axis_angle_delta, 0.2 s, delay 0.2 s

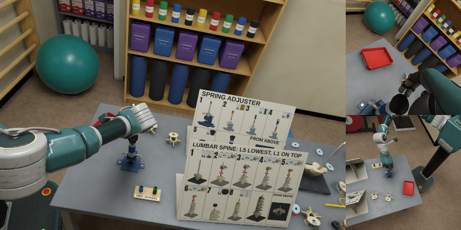R 550 -135 178, 0 1 -100, 19 98 1, 42, tips 15 18 124, 23 75 126, 6 75 126, -10 40 66, -21 39 59. Base. Camera 426 -710 846, 31 67 -67, 95 -27 16

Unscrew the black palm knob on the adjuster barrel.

position: 0.0 0.1 0.0; rotation: 0.04 -0.14 -0.99 1.5; gripper: 2.7; thumb: 0.0 0.7 0.0; index: 0.0 -1.0 0.0; middle: 0.0 -0.9 0.0; ring: 0.0 0.0 0.0; little: 0.0 -0.1 -0.1
base: 0.0 0.0 0.0
